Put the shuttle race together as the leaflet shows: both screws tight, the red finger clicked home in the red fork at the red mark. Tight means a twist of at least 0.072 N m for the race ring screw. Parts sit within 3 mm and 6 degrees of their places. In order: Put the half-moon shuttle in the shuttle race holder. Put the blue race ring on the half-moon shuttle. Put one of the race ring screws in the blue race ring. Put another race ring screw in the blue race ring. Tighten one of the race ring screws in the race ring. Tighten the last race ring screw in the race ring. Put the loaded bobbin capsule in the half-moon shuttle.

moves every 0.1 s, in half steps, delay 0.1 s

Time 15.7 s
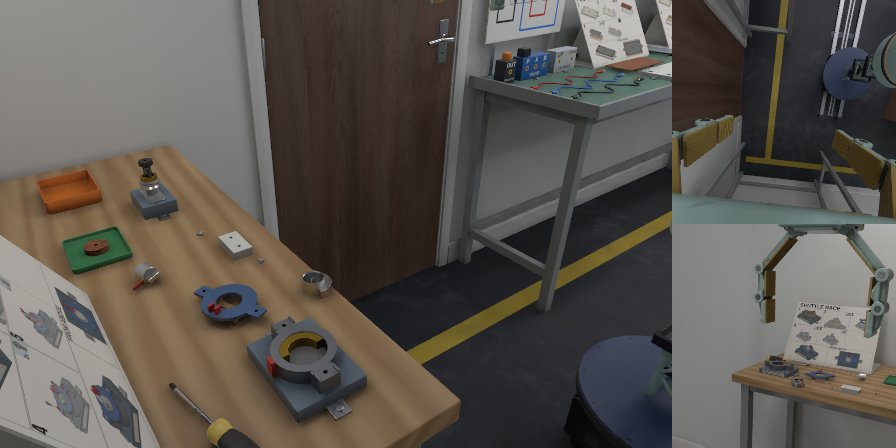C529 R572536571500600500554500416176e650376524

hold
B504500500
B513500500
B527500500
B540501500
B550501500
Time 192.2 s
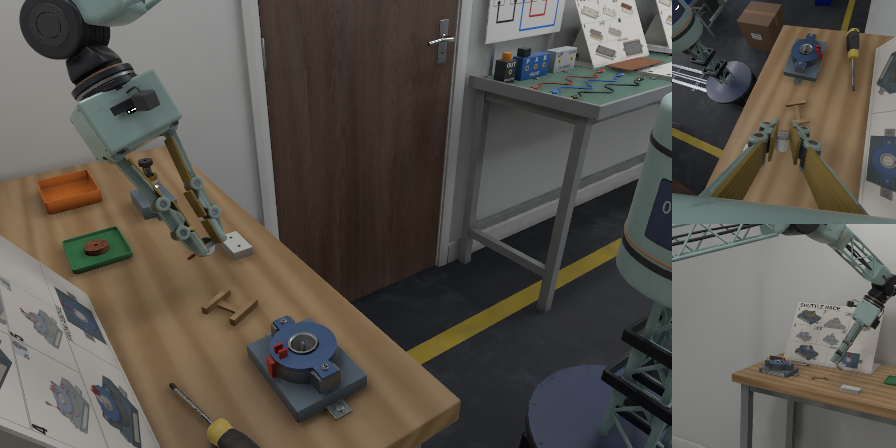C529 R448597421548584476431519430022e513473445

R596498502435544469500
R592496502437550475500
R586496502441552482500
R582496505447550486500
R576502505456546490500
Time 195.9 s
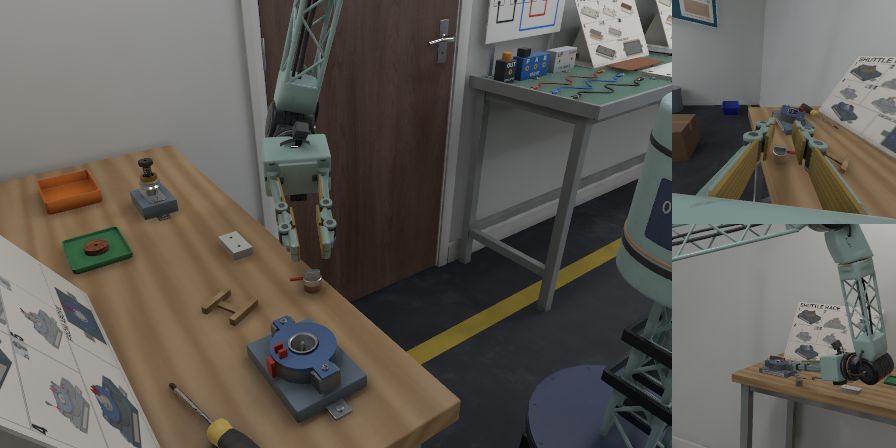C529 R486601421517525405402499482034e516472492

R498492494535460519500
R496502494539454524500
R496506492541450528500
R494506494543448532500
R494506494541448534500
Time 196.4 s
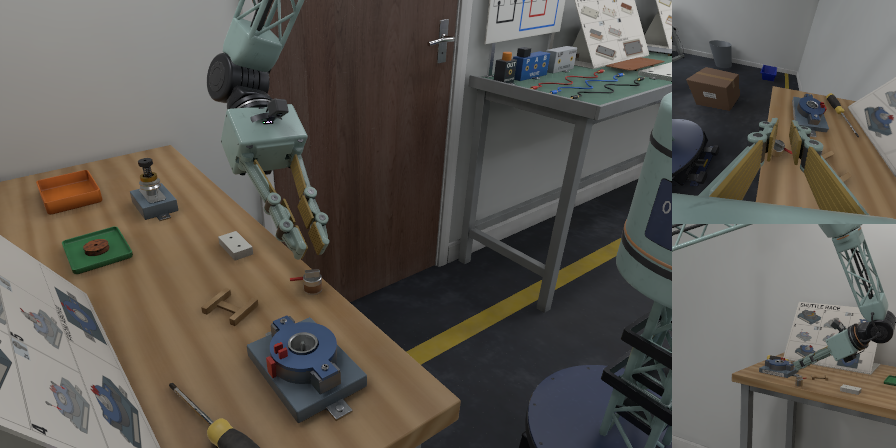C529 R485600420540557428416491447024e519457476

R494504494540448538500
R492506494536446541500
R494504494534446543500
R494504494532446545500
R494502494530444545500
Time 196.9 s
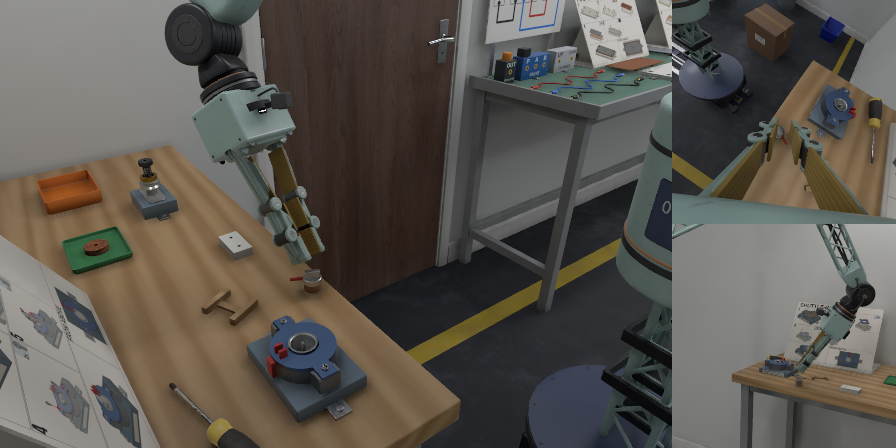C529 R483601419538586466452488413024e526441453

R492502494528444547500
R492504496526444547500
R496502496520448543500
R494502494516456537500
R496502496511468528500
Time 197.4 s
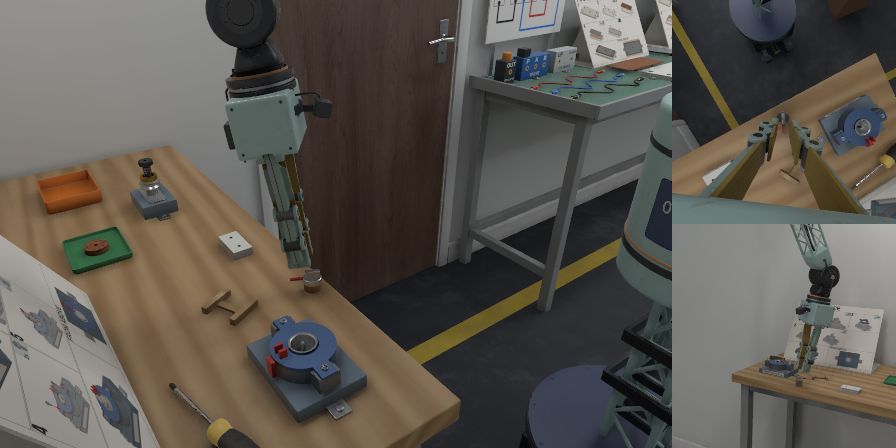C529 R481602418511599495500495400024e539424435

R498500496509478518500
R500500498504490510500
hold
hold
hold
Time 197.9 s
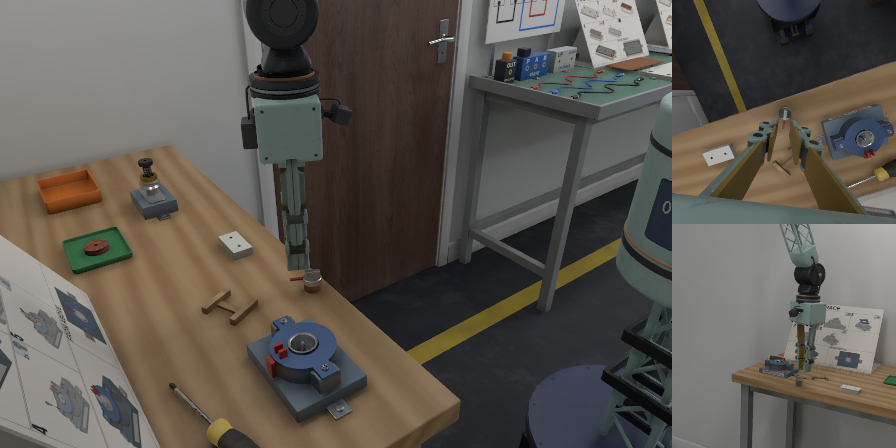C529 R481602417500600500513500401024e544419431

hold
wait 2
R506504500500498500500
R512510502
R520518503
R522524503
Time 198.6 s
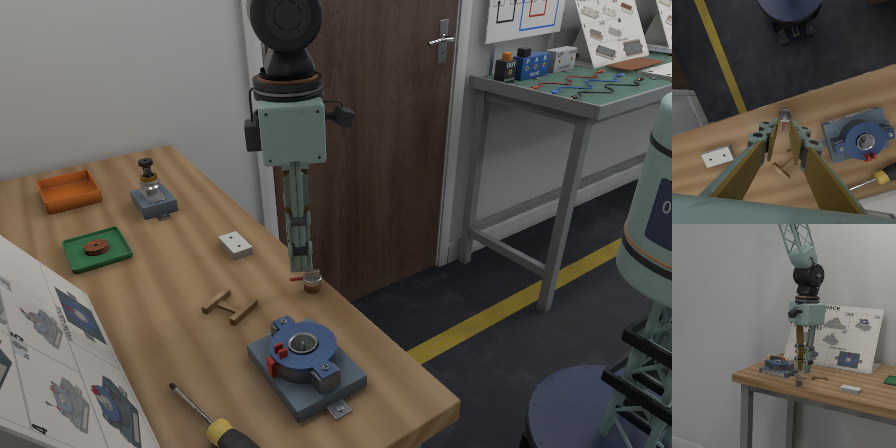C529 R482604417500600500514500401024e544419430

R520526503500498500500
R514522501
R508516502
R504510500
R500506500
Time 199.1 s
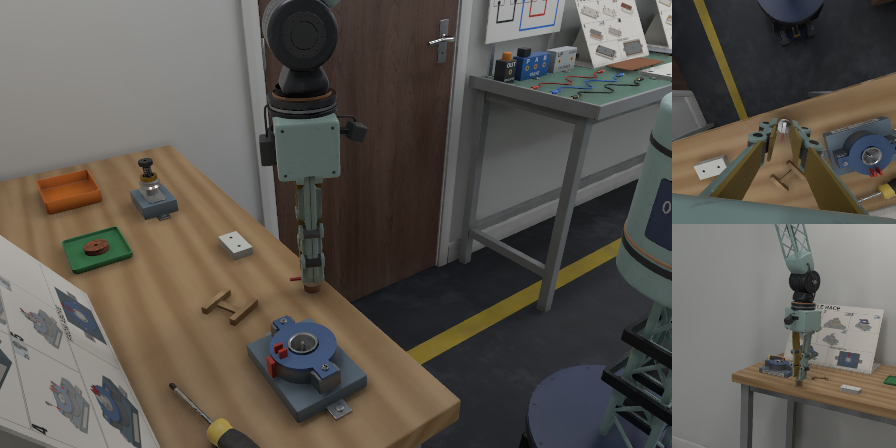C529 R486609418500600500515500401024e542421430

hold
hold
hold
R500500500500500500476
hold
hold
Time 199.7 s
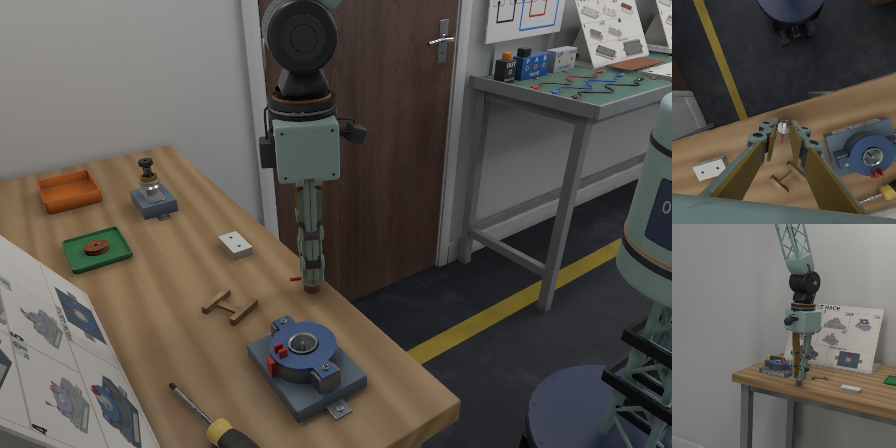C529 R486609418500600500515500401023e542422430

hold
hold
hold
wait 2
R500492500
R500482500
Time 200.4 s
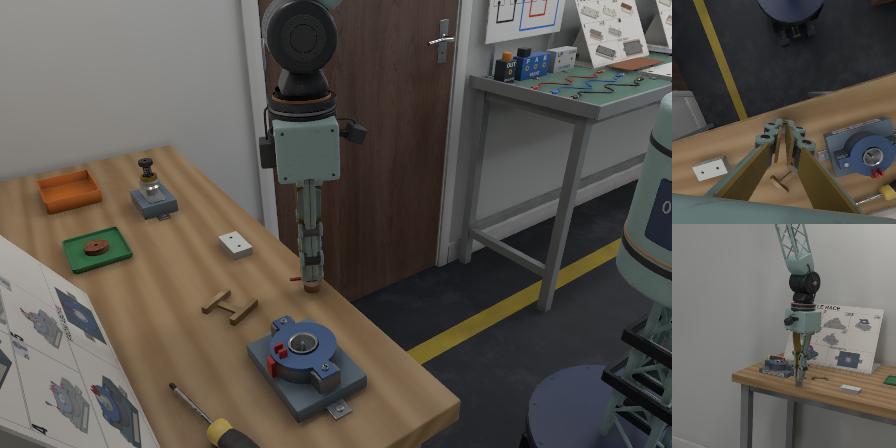C529 R486609418500600500515500401006e542422430

R500468500
R500458500
R500446498
R500440494500498498500
R499448476500494498500
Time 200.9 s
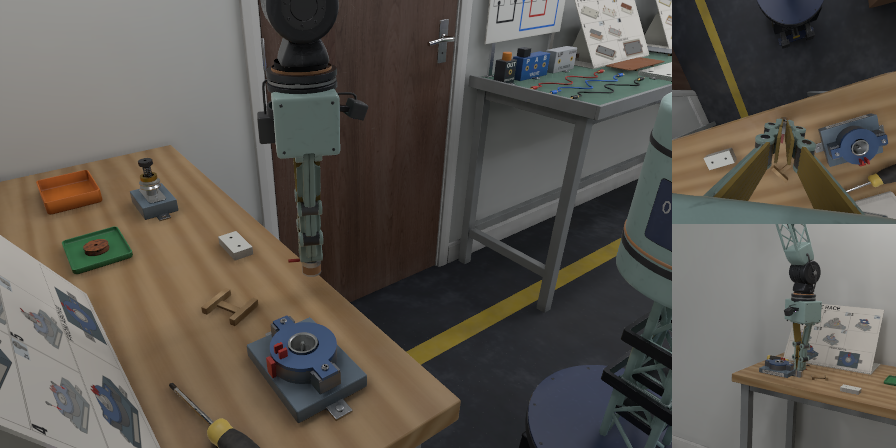C529 R486599417499600500515500401006e547415431

R498460456502488498500
R497476426502478498500
R496488404500472500500
R497496388500468500500
R497500386498466500500
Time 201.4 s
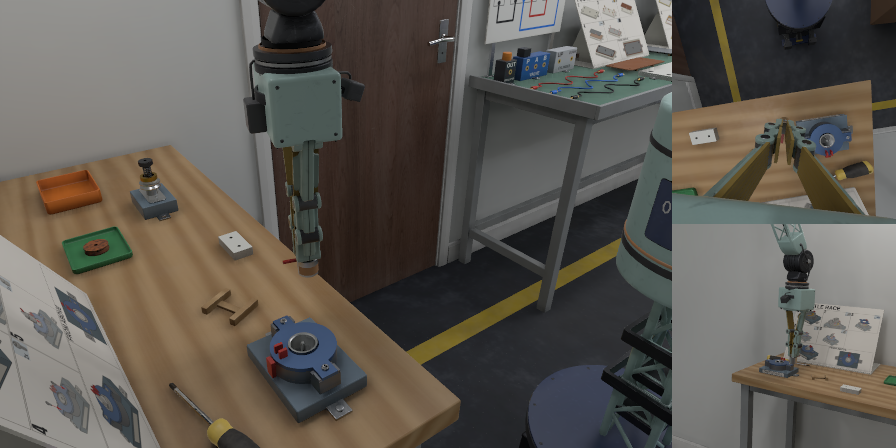C529 R486592401500600501531501405006e552412423

R497504390498468500500
R496510400496472500500
R497516424496478502500
R500518448494484502500
R499518472
